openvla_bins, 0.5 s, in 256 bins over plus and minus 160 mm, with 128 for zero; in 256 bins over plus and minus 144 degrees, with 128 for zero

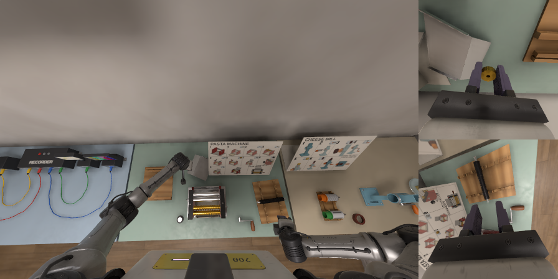R 351 399 672, 28 8 96, 2 100 -9, 30. L -150 178 902, 0 36 93, -99 -12 5, 26. Base. Head 0 69. Camera 1876, 0 -36 -93

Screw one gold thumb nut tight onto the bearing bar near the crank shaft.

128 128 128 128 128 128 82 184 165 79 128 116 97 1 128 128 128 128 128
